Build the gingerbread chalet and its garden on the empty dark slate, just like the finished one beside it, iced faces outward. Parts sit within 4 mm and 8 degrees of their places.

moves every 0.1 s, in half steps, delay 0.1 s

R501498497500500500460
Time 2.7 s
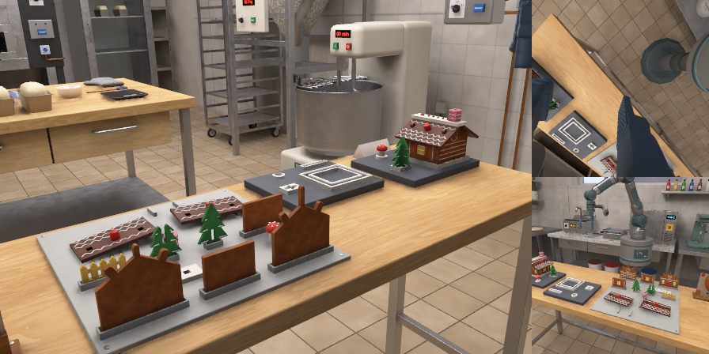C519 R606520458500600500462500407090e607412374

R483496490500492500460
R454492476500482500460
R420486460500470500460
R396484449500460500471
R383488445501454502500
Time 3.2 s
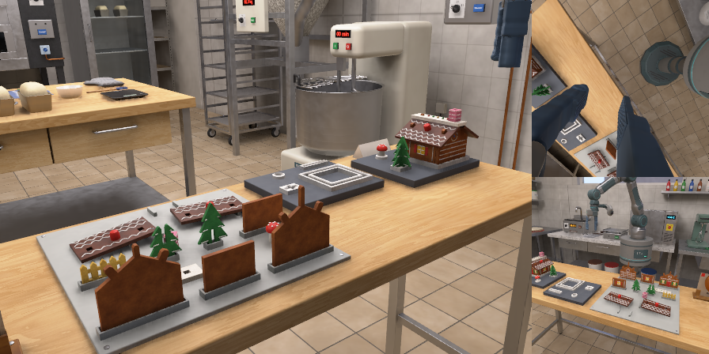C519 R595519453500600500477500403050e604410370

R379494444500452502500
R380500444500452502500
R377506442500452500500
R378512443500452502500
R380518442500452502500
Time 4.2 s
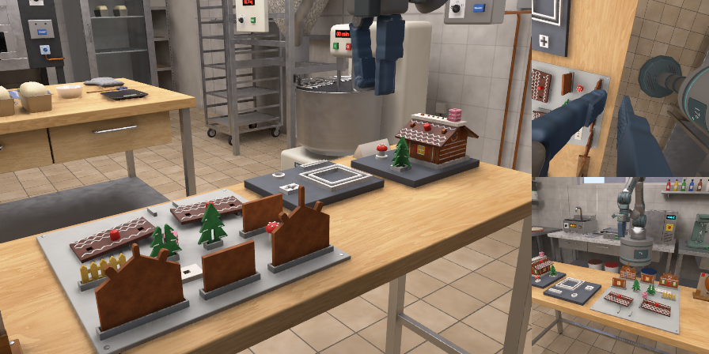C519 R538525427501600501552500415023e585409361

hold
R498498496
hold
hold
hold
hold
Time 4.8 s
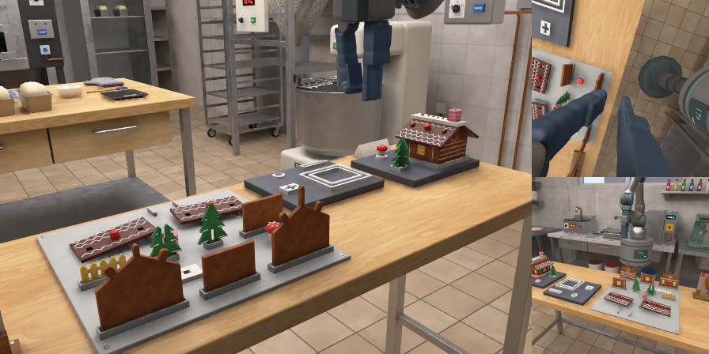C519 R534526425500600500556500417023e582410361

R502496497
R503494495
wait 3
E503501
E519508
E548520
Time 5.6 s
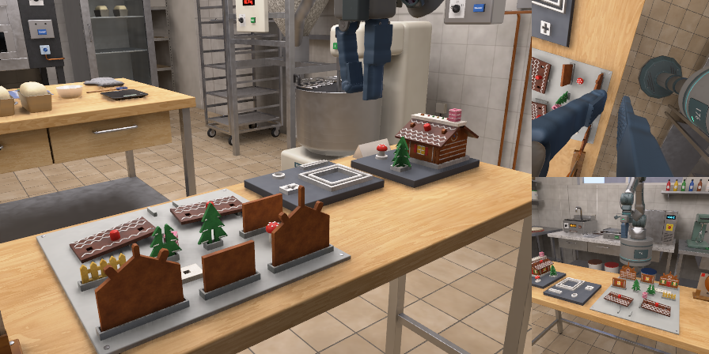C519 R534526425500600500556500417023e583410361

E583535
E615548
E636557
E643560
E636557
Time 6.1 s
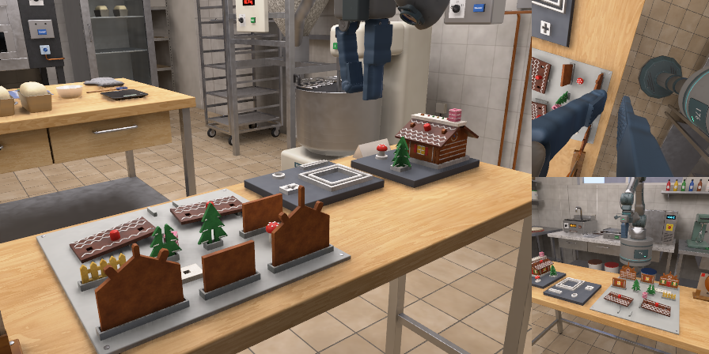C519 R534526425500600500556500417023e583410361

E614548
E580533
hold
hold
hold
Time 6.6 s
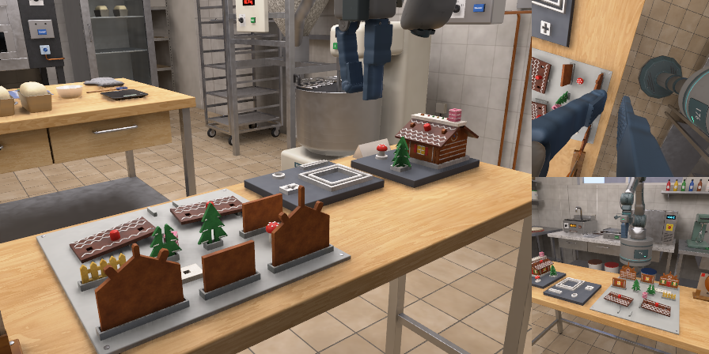C519 R534526425500600500556500417023e583410361

hold
hold
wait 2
R477510491
R450526485
R421546477
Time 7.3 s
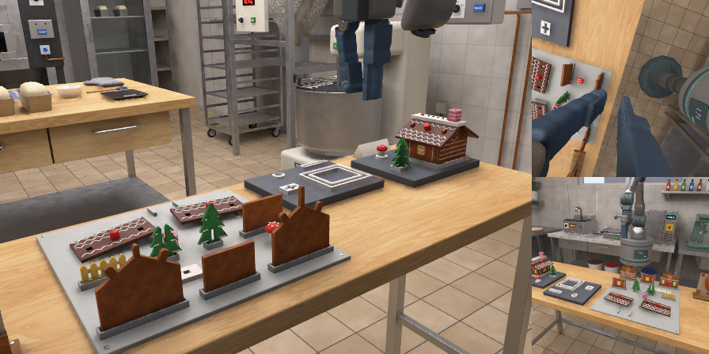C519 R533526425500600500556500417023e582410361

R408558476
R402568474
R403574472
R405578472
R409582474
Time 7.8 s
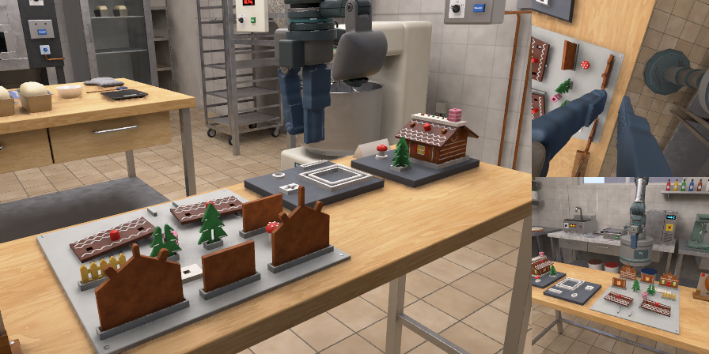C519 R510542419501600500556500417023e565419368

R412586476
R416588477
R423584479
R433576481
R450560485501498503500
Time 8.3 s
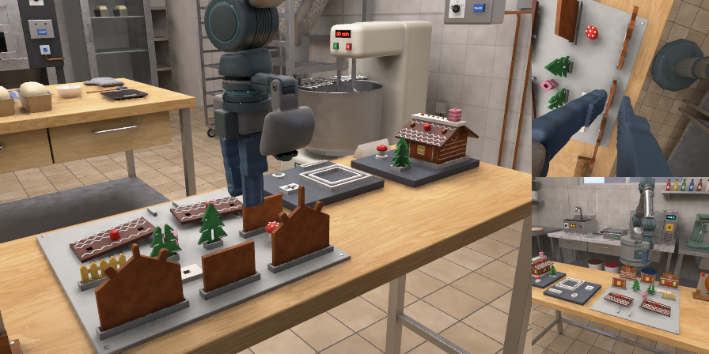C519 R488564413501600500556499417023e545435373

R468544490
R486522495
R497506498
hold
hold
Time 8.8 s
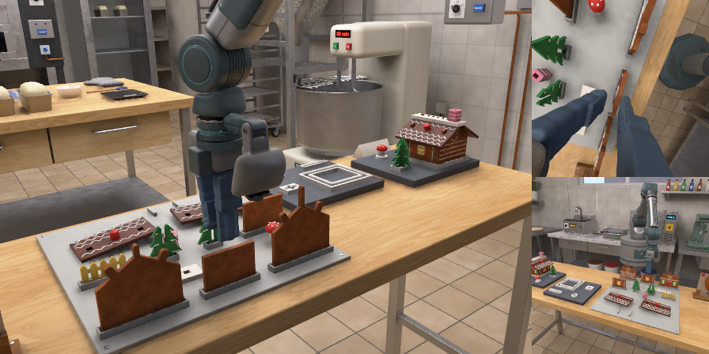C519 R480575412500600500557500418023e538444374

R504514498
R508534499
R508560499498502499500
R504568498
R500552500500500500500
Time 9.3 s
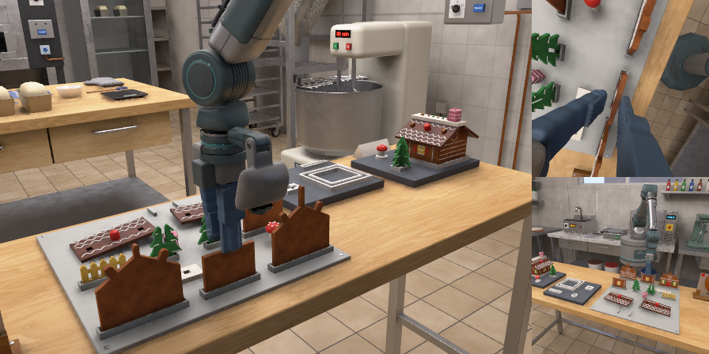C519 R481581411500600500556500417023e536447376

R500522500502500501484
hold
R501496498500500500500
hold
hold
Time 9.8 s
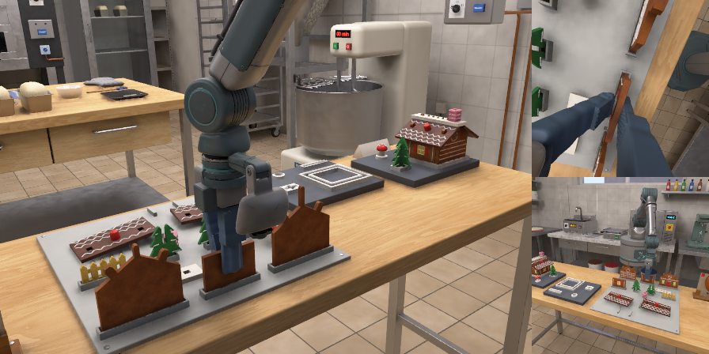C519 R481588412500600500556500417007e533452377

hold
R501496498500500500497
R501482498
R503464499
R506442502502502501500
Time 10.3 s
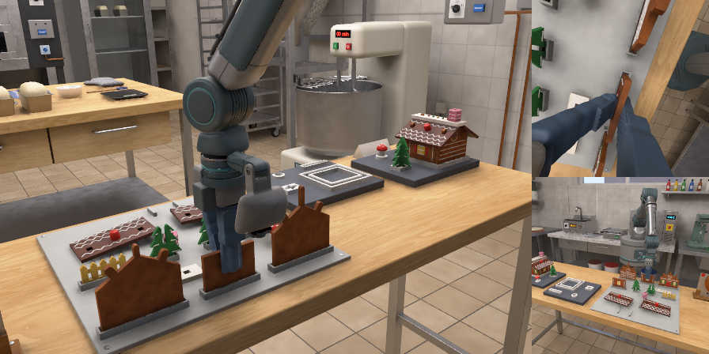C519 R481587412501600499556499417007e534452377

R513426506502506501500
R526406518500514500500
R540390534500522500500
R554388545500528500500
R565396552500534500500
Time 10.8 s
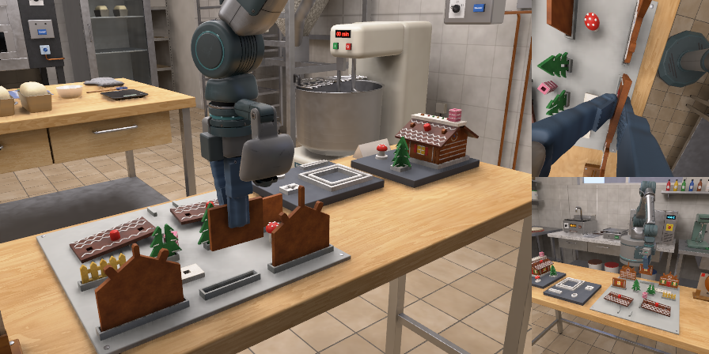C519 R485568416500600500549500413007e543439375

R574420561498542499500
R585444570499548497500
R594478579501552498500
R598502582502552499500
R596526582502552500500
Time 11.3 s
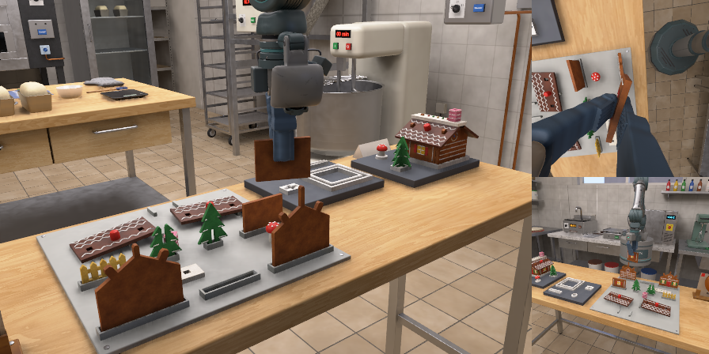C519 R505550433500600499513499401007e558429379

R593538580500552500500
R592546577500552498500
R592546577502552498500
R593546578502550500500
R595546577502550499500
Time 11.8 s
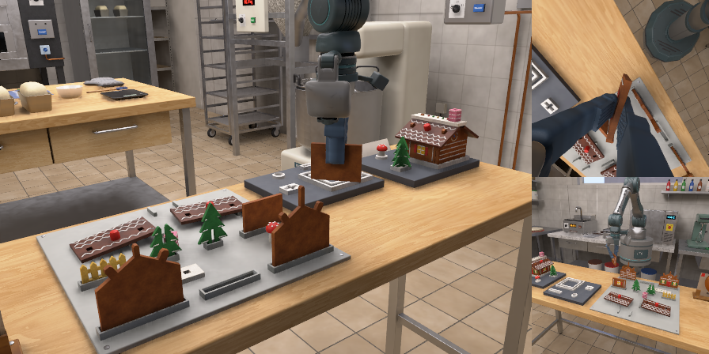C519 R528560454500600499467499406007e567434392

R594546578502552499500
R592544577502552499500
R586542572503548500500
R577538563503542500500
R561528550503534500500
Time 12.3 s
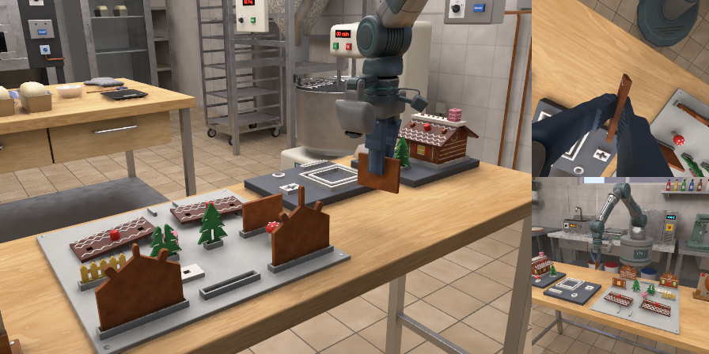C519 R551572474500600499429499430007e578445407

R544518535501524498500
R522508517501512498500
R509502504
R501496498503500499500
hold
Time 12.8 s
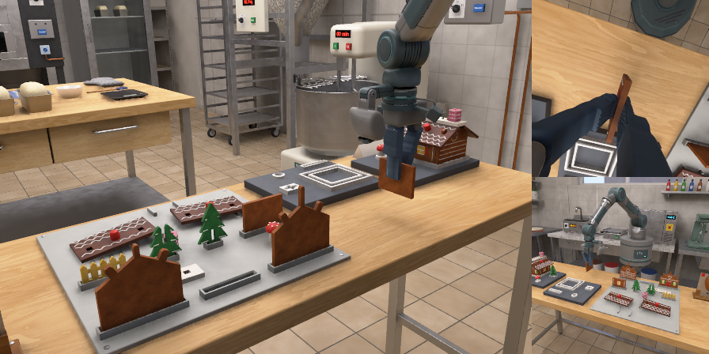C519 R561578483500600499417500444007e582452413

hold
B501499500
B504494500
B512485500
B521473500
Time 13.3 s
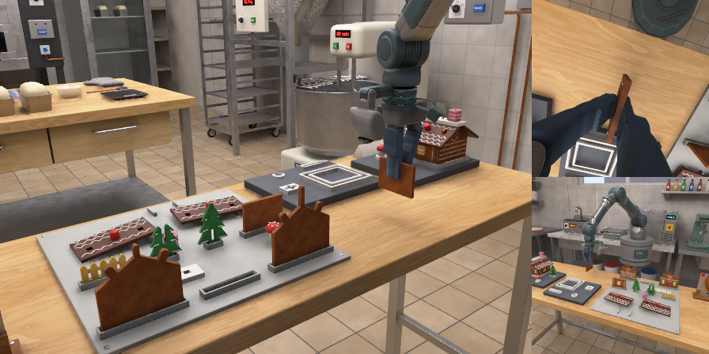C519 R561577483500600500417500444007e582451414

B529463500
B534455500
B538450500
B540448500
B539450500
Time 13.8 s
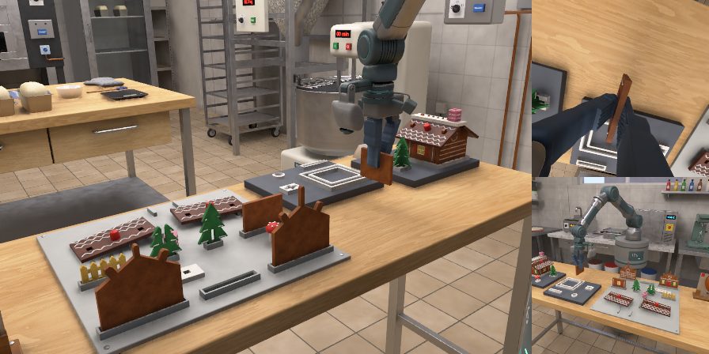C519 R554578507500600500417500444007e575452437

B535454500
B530461500
B523470500
B515481500
B506491500
